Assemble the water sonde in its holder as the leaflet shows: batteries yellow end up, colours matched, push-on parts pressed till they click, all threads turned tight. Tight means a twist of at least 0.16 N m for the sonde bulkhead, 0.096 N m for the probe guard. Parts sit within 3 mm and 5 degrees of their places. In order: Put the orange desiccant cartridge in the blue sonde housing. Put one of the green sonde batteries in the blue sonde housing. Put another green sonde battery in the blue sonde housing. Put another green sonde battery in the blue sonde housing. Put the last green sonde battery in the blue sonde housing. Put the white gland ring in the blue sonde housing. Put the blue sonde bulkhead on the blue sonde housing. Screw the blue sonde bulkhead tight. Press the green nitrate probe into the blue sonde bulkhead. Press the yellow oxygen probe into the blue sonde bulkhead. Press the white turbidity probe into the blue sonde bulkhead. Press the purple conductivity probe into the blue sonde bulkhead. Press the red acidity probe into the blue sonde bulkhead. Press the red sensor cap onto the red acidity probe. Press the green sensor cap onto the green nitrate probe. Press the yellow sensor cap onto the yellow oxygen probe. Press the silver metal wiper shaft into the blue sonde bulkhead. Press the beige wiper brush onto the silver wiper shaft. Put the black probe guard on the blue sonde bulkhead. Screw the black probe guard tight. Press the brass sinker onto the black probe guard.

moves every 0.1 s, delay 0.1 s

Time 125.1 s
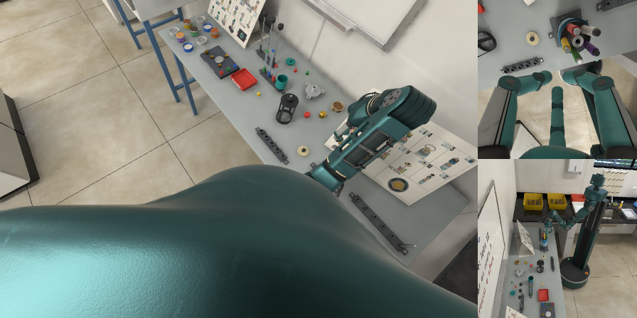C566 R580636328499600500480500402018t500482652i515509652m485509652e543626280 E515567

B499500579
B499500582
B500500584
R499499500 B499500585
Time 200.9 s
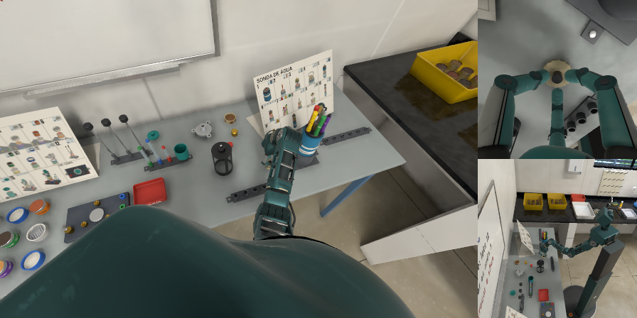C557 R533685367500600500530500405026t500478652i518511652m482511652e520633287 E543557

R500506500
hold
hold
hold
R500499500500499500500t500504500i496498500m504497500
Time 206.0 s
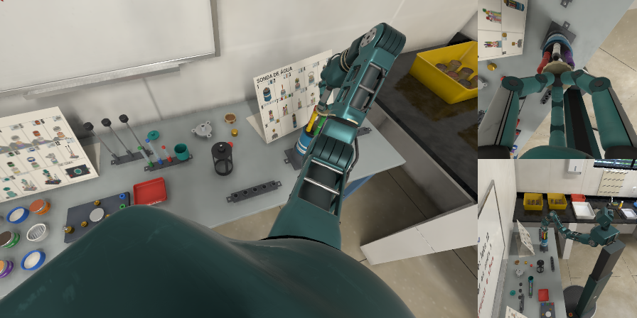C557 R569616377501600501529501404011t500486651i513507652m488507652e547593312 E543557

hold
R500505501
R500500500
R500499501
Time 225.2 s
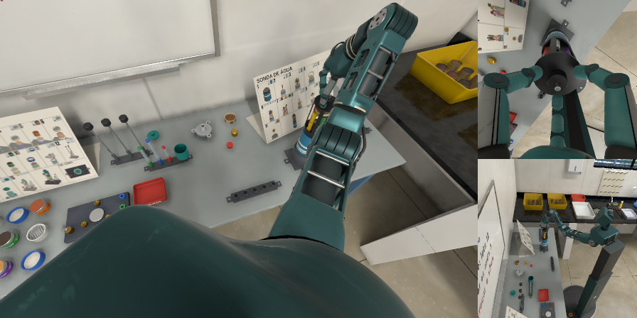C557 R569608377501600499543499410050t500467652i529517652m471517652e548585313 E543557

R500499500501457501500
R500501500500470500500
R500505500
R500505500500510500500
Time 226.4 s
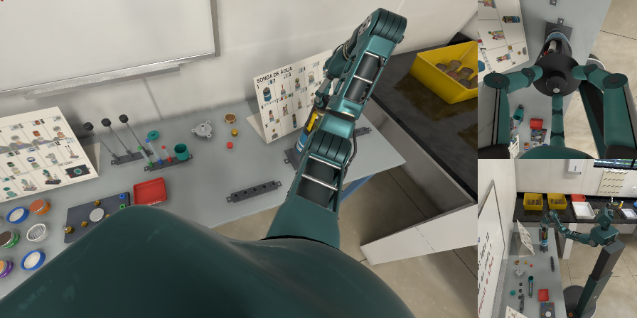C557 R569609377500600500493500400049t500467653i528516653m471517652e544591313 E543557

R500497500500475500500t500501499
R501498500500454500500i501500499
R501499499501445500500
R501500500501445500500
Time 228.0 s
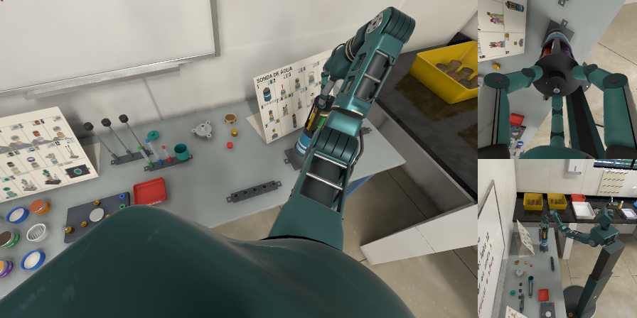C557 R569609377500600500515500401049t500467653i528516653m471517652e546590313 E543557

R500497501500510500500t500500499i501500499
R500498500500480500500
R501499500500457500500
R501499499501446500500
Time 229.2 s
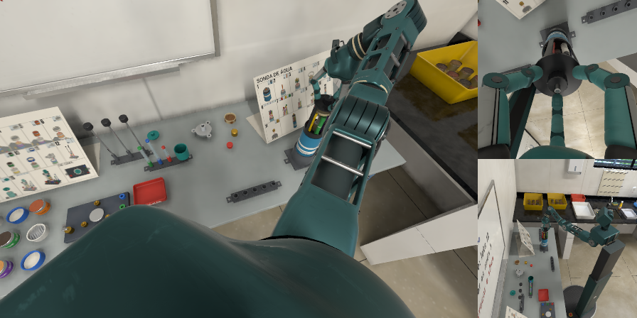C557 R569609377500600500586500450049t500467652i529517652m471517652e551571315 E543557

R500502500500549500500t500499501i500500501
R500502500500554500500
R499502501500557500500
R499503501500556500500t500499501
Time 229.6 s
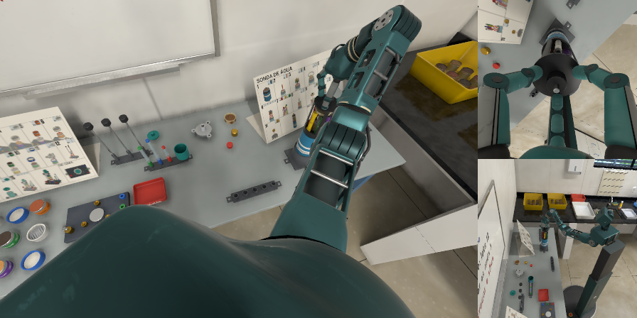C557 R569609377500600499538500408049t500467652i528516652m472516652e548587313 E543557

R499503501501539500500i500500501
R500503501501517499500
R500503501
Rt500500499
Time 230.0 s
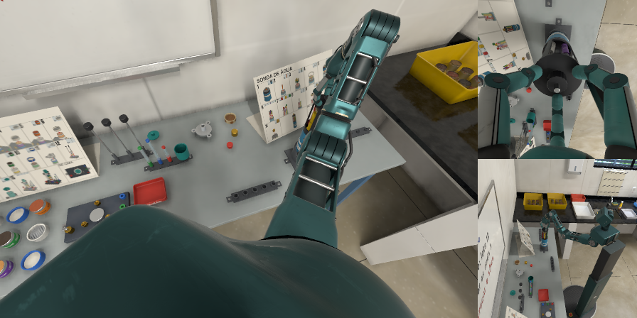C557 R569609377500600501484501401050t500466653i529517653m471516652e543592313 E543557

Rt500501499
R500500500t500501499i500500499
R499498500499499501500
R500497501500482501500
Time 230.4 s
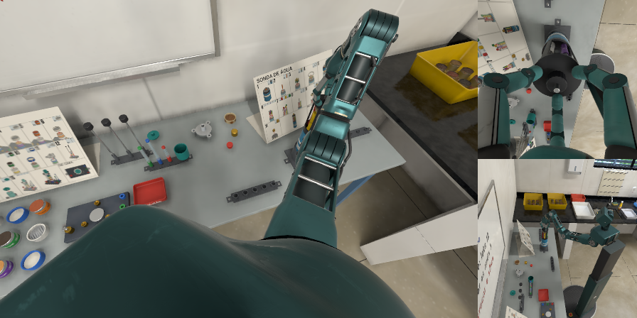C557 R569609377500600500484500401049t500467652i528516653m471516652e543592313 E543557

R500498500500460500500
R501499499500447500500
R501499500500445501500
R501499500501449501500
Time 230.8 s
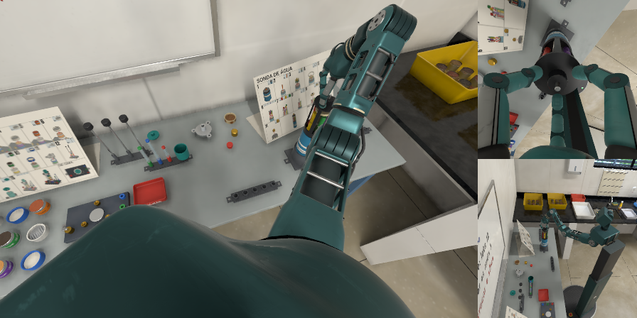C557 R569608377501600499541499409049t500467652i528516652m471516652e547587313 E543557

R500500501501454501500i500500501
R500501501500461500500
R500502500500477500500
R500505499500496500500
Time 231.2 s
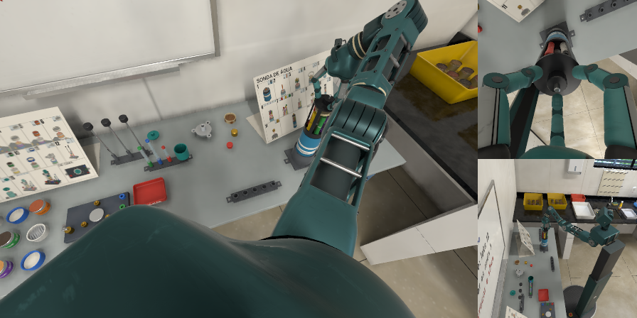C557 R569608377500600500587499450049t500467652i529517653m471516652e551572314 E543557

R500505499500519500500
R500503500500537500500
R500503500500548501500i501501500
R500503500500554501500
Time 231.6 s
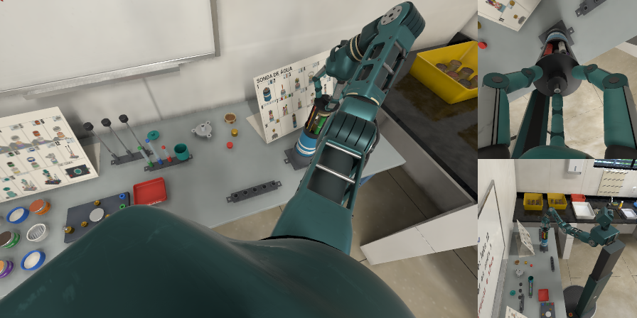C557 R569609377501600500566500425049t500467652i528516653m471516652e551579314 E543557

R500503500500557500500i502501500
R499503500500557500500i503502500
R499501500500543500500
R499498500500521500500t500499501i503502501
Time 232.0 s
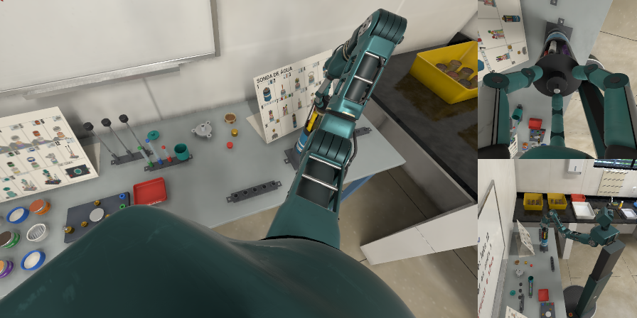C557 R569609377500600500494500400049t500467652i529517652m472516652e545591313 E543557

R500496501500492499500
R501497500500464499500i499499500
R501499499500449500500t500501500
R501499499501445501500
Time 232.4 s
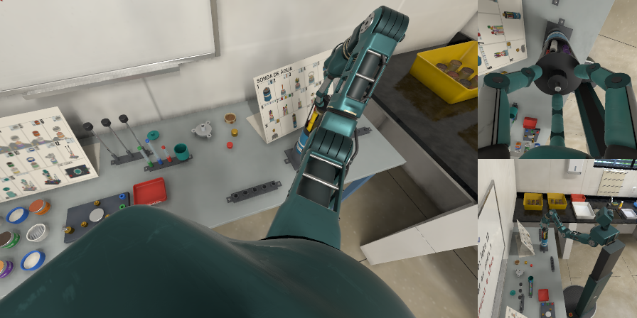C557 R569608377501600499518499402051t500466653i531518653m472516652e545590313 E543557

R501499500501447501500i498499500
R500500501500453501500
R500500501500459500500
R500502500501474500500
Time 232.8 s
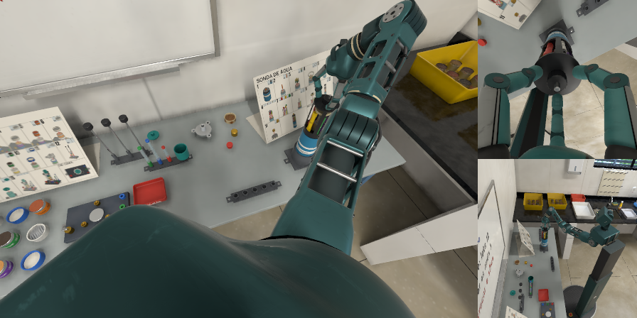C557 R569608377500600499579499439049t500467653i529517652m472516652e551577314 E543557

R500505500500492500500
R500505500500515500500
R501503500500534500500t500500499
R501503500500546500500t500499499
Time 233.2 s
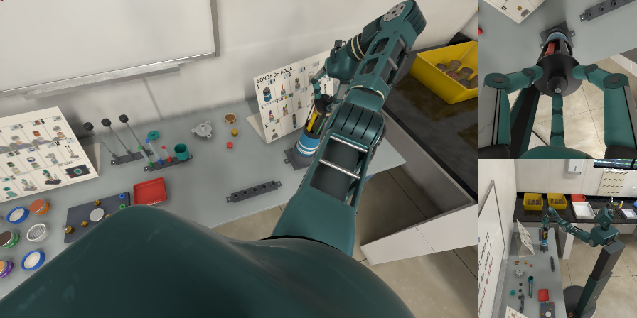C557 R569609377500600500580500439049t500468653i528516652m472516652e551574315 E543557

R500503500499552500500t500499499
R499503500500556500500t500499500i501501500
R499503500500558500500
R499501501501547500500t500500501i503501501
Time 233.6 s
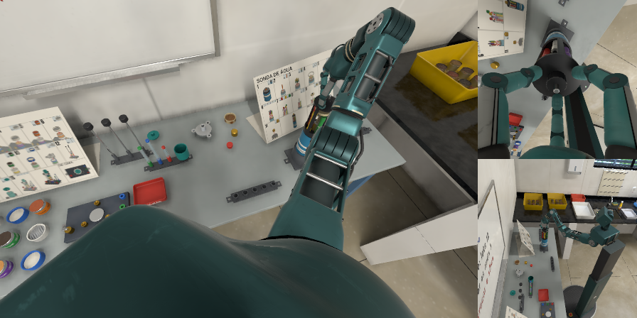C557 R569609377500600500516499401049t500466652i528516652m472516652e547589313 E543557

R499498501501525500500t500501501
R500497501500498500500i503502502
R501497500500470499500i501500501
R501499499500451499500i499499500
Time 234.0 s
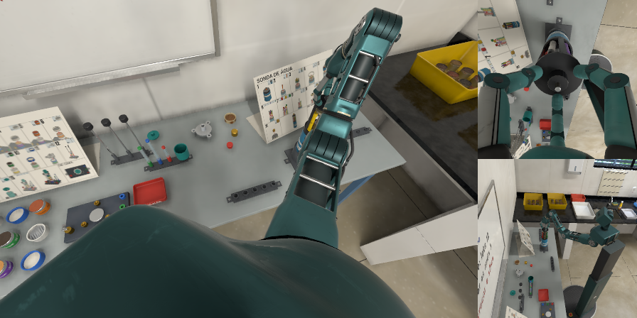C557 R569609377500600499495499400051t500467653i531518653m471516652e544592313 E543557

R501499499500444500500i498499499
R500499500500446501500i498499499
R500499501501452501500
R500500501501458501500
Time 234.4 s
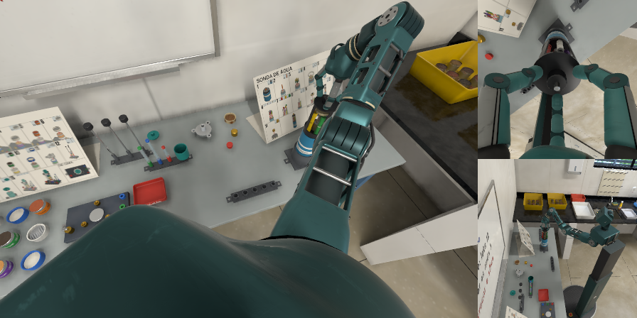C557 R569608377501600499567499426049t500467653i529517653m471516652e549582313 E543557

R500502500500471500500
R500504500500488500500
R500505500500510500500
R501503500500531500500
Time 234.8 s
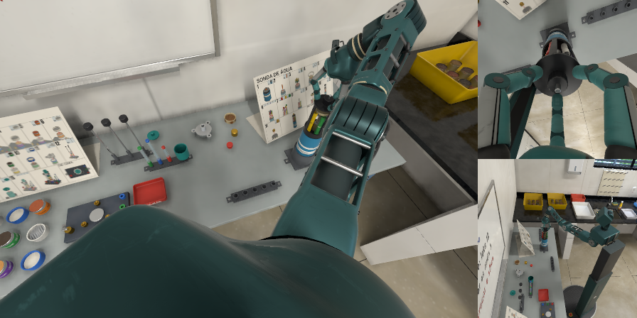C557 R569609377500600500587500451049t500467653i529517653m471516652e551571315 E543557

R501503500500544500500t500499499
R500503500500551500500
R500503500499556500500
R500503500500557500500
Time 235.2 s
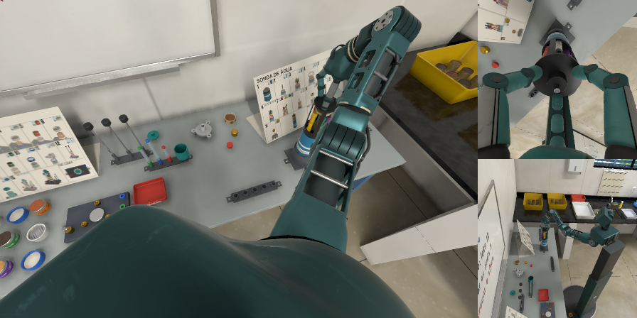C557 R569609377500600500540500408049t500467652i528516652m471517652e549585313 E543557

R499503500501551500500
R499502501501530500500
R500502501500511500500
hold
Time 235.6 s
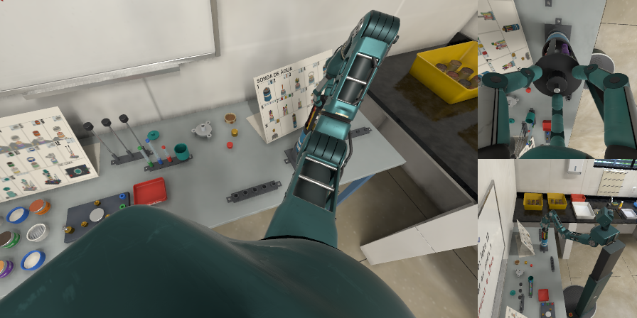C557 R569609377500600500484500401049t500466652i529516652m472516652e543593313 E543557

hold
R500500500
R500497500500496500500i501501501
R500497500500477500500
R500498500500457500500
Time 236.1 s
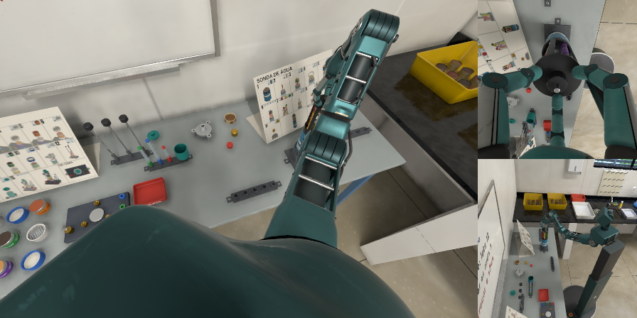C557 R569609377500600500486500401050t500466652i529517653m471517652e543592313 E543557

R501499500500447500500t500501501i499500500
R501499500501445501500
R500500500501449501500
R500500501500455500500
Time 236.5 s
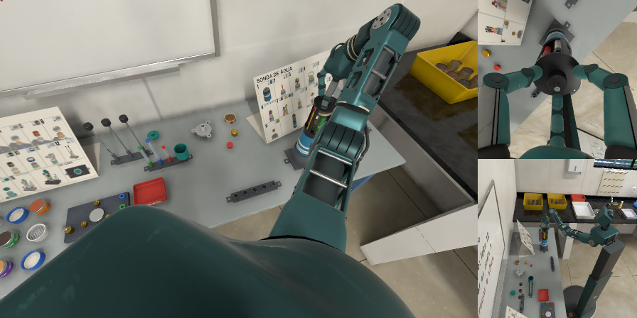C557 R569608377500600499553499415050t500467653i529517653m471517652e549584313 E543557

R500501501500465500500
R500503500501481501500
R500505499500501500500
R501504499500523500500i500500499
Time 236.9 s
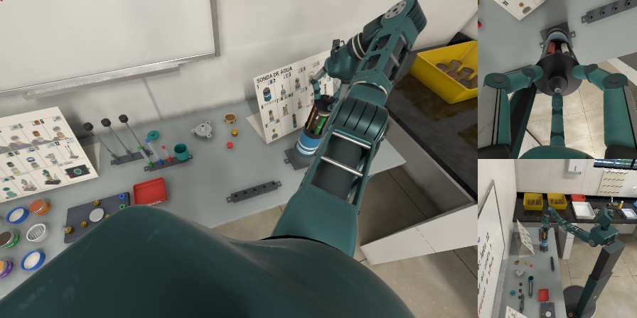C557 R569609377500600500588500452049t500467653i529517653m471517652e552571314 E543557

R500504500500539500500
R500504500499549500500t500499499
R500503500499554500500
R500503500500557500500t500499499
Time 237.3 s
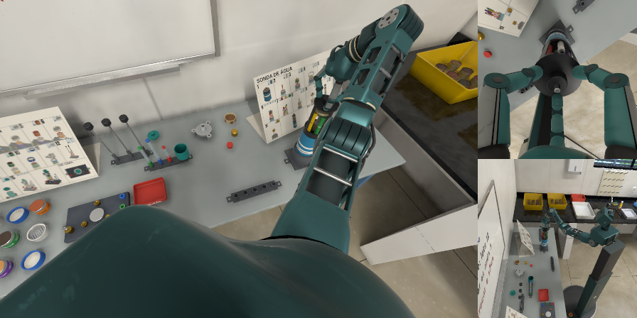C557 R569609377500600500556500417049t500467653i529517652m472516652e549584313 E543557

R500503501500556500500i500500501
R499500501501540500500
R499497501501516499500t500501501i501501502
R500497501500486499500
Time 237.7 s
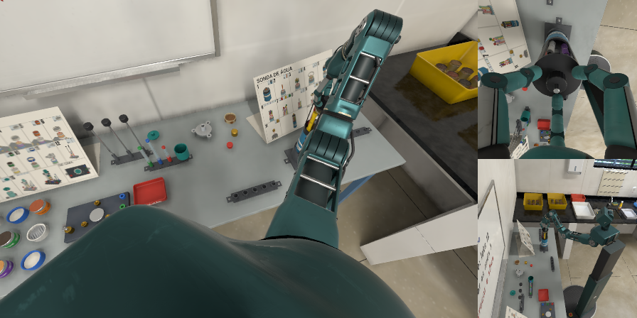C557 R569609377499600500487500401050t500466652i528516652m471517652e544592313 E543557

R501498500500460500500
R501500499500447500500i499500499
R501499500501444500500
R500499500501449501500
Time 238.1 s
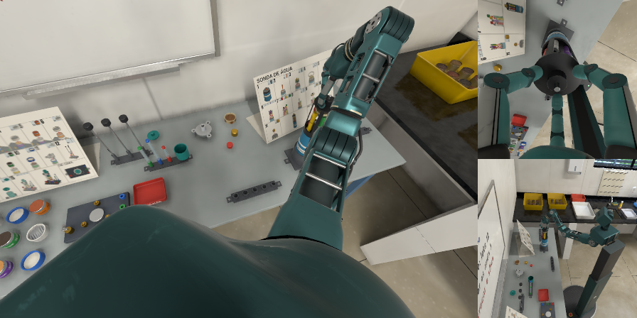C557 R569609377500600499532499405050t500467653i529517654m471517652e547588313 E543557

R500499501500455501500
R500501501500462500500
R500503500501477500500
R500505499500496500500
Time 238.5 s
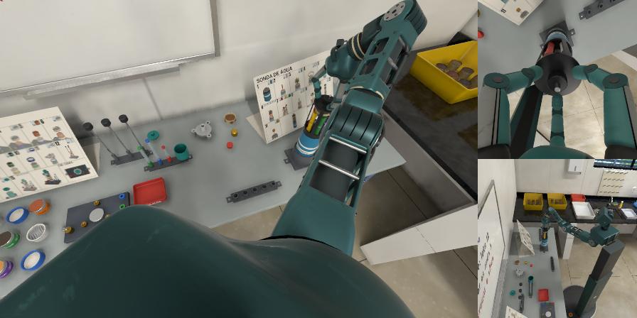C557 R569609377500600500584500446049t500467653i528516653m471517652e551573314 E543557

R501504499500519500500
R500503500500536500500
R501503500500547500500
R500503501499554500500i501501500
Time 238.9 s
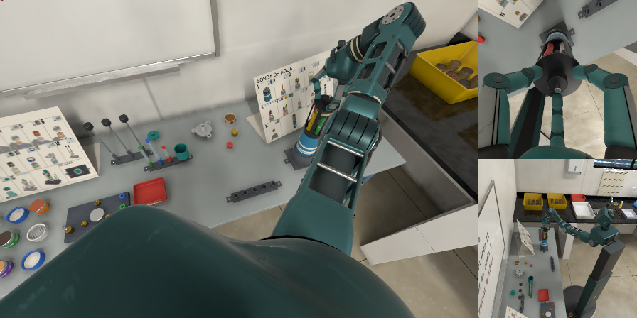C557 R569609377500600500573500431049t500467653i528516652m472516652e551580314 E543557

R500503500500557500500t500499499
R500503500500557500500i502501500
R500501500500544500500t500499500i502501501
R500498501
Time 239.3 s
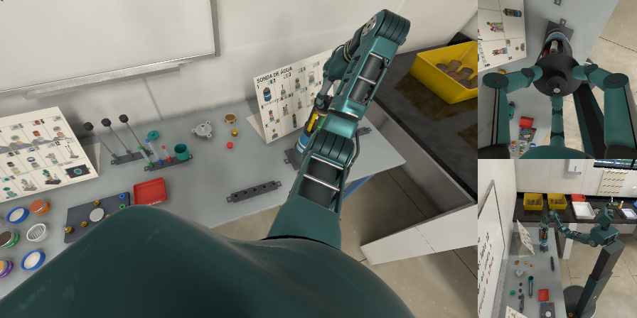C557 R569610377500600500503500400049t500467652i528516652m472516652e545591313 E543557

R500497501500492499500t500501501i500500501
R500498500500465500500
R501499499500449500500
R501499500501444500500
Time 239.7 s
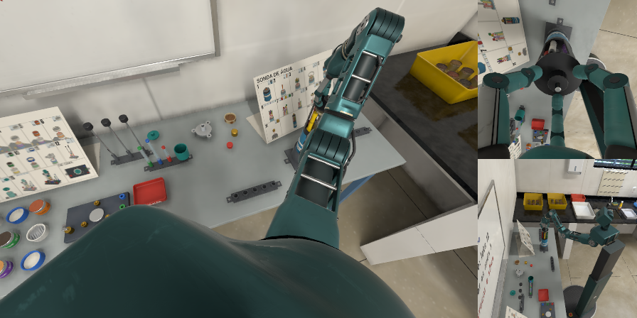C557 R569609377500600499508499400050t500467653i529517653m471516652e545590313 E543557

R500499500501447501500
R500499501500454501500
R500500501500459501500
R500502500501474500500
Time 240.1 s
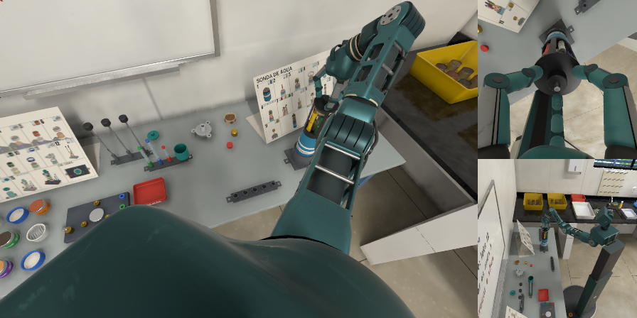C557 R569609377500600499574499433049t500467653i529517653m471516652e550578314 E543557

R500505499501492500500
R501505499500515500500
R500504500499534500500i500500499
R500504500499546501500
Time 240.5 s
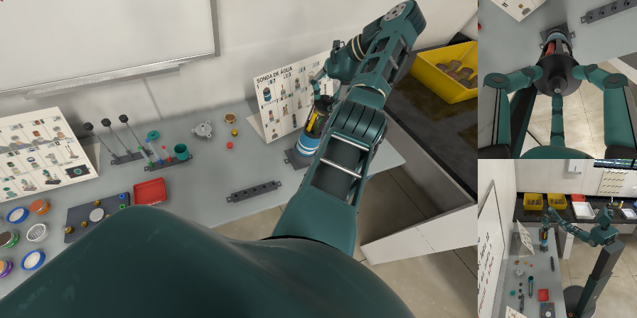C557 R569609377501600501583500445049t500467653i528516653m471516652e551575314 E543557

R500504500500552501500t500499499
R500503500500556500500
R500503500499558500500
R499503501500548500500i501501501
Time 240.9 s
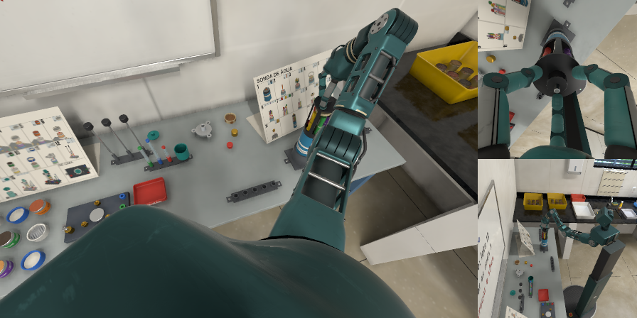C557 R569610377500600500527500404049t500467652i528516652m472516652e547589313 E543557

R499502501501526499500t500501501i501501502
Ri501500501
Ri501500501
hold
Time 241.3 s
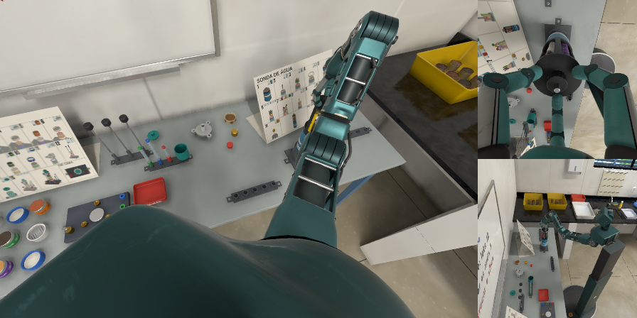C557 R569610377500600500484500401049t500467652i528516652m472516652e543593313 E543557

R500502501
R500499501i502501501
R500497500500490500500
R500498500500468500500
R501499500500451500500i499500500
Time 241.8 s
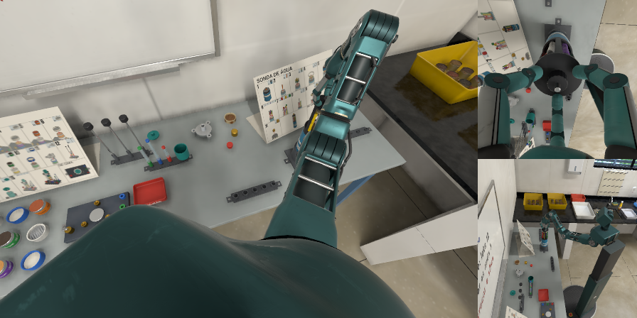C557 R569609377500600500489500401050t500467653i529517653m472516652e543592313 E543557

R501499500500445501500
R501499500500447501500i499499499
R500500500500452501500
R500500501501457500500
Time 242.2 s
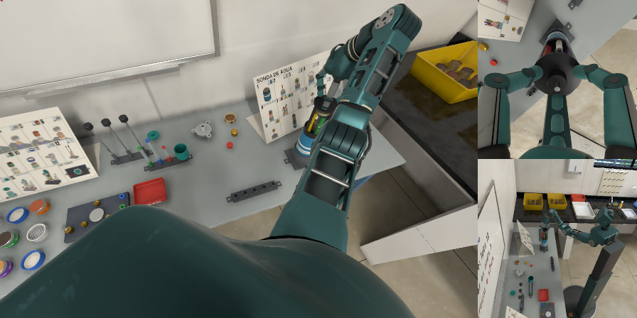C557 R569609377500600499560499420049t500467653i529517653m472516652e549582313 E543557

R500502500501471500500
R500504499500488500500
R501505500500510500500
R501504500500531500500t500499500
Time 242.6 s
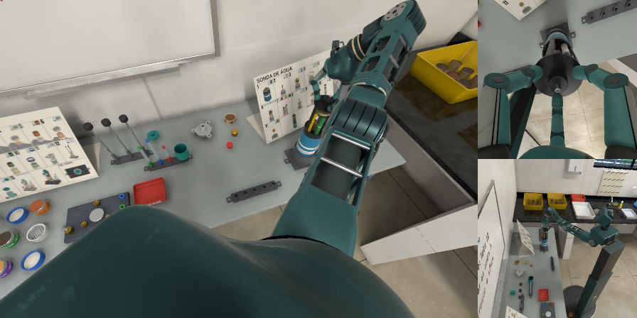C557 R569610377500600500588500452049t500467653i528516652m472516652e552572314 E543557

R501504500500544500500
R500504501499551500500
R500503501499556500500t500499499
R500503500500558500500i501500501
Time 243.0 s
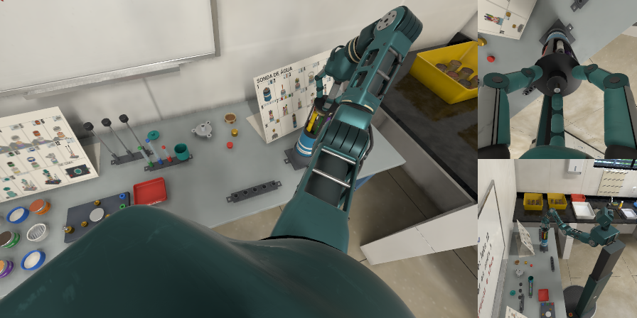C557 R569610377500600500549500413049t500467652i528516652m472516652e549585313 E543557

R500502501501551500500
R500499501500530499500t500501501i502501502
R500498501500504499500t500501501i503502502
R500498500500475500500i502501501
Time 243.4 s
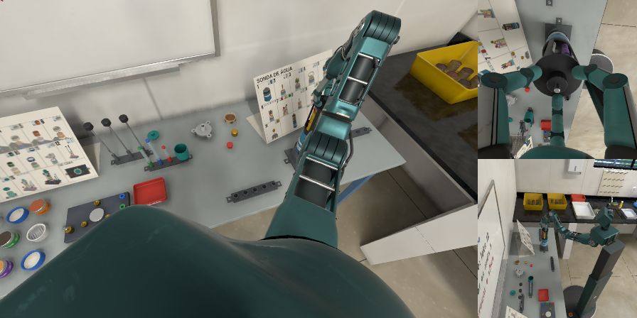C557 R569609377500600500485500401050t500466652i528516653m471517652e543592313 E543557

R500499499500454500500i499500499
R501499499500445500500
R501499500501445501500
R500499501501451501500
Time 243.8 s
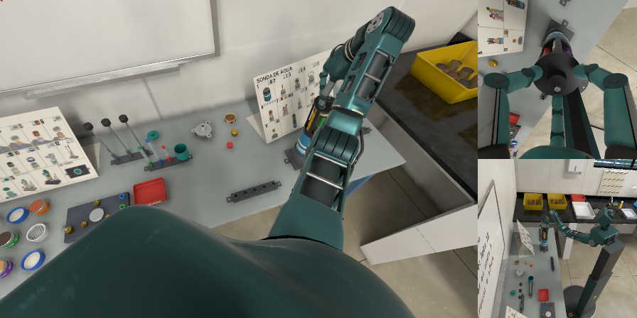C557 R569609377501600499540499408050t500467653i529517653m471517652e548587313 E543557

R500499501501456500500
R500501501500468500500
R500504500500484501500
R500505500500505500500
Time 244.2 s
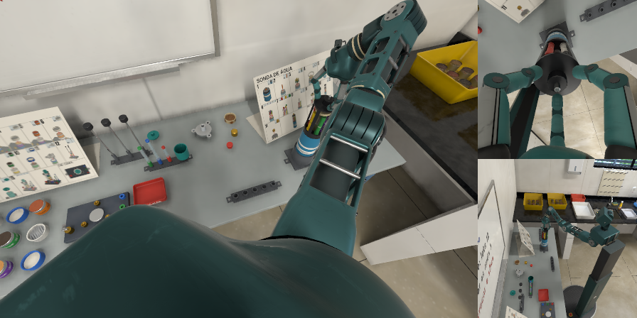C557 R569609377500600500586500449050t500467653i529517653m471517652e551572314 E543557

R501504500500527500500
R500504500500542500500
R500504500500551500500
R500504500500555500500
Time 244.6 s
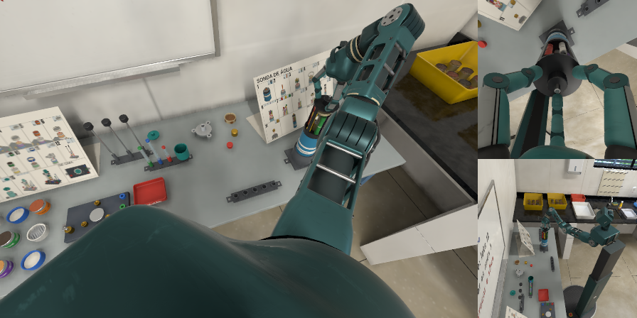C557 R569610377500600500568500426049t500467653i529517652m471516652e550581314 E543557

R500504500500557500500
R500503500500554500500
R500500500500535500500
R500498500500510500500t500501499i500500501
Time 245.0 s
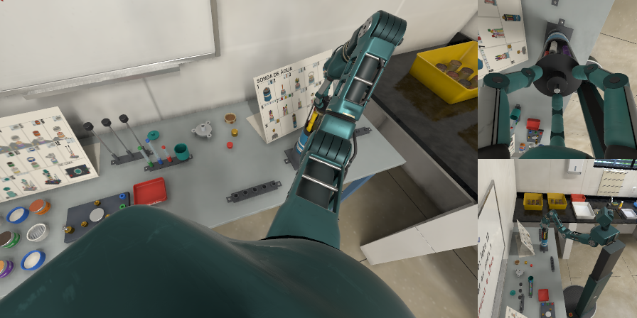C557 R569610377500600500496500400049t500467653i528516652m471516652e544592313 E543557

R500497500500480500500t500500499i500500501
R500498500500457500500t500499500i499500500
R501499500500446500500t500499500
R501499500500445500500t500500501
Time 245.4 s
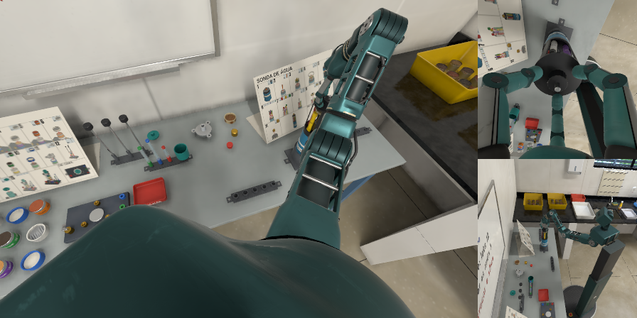C557 R569609377500600499516499401049t500467652i529517653m471517652e546590313 E543557

R500499500501450501500
R500500501501455501500
R500501501500464500500
R500503500500481500500
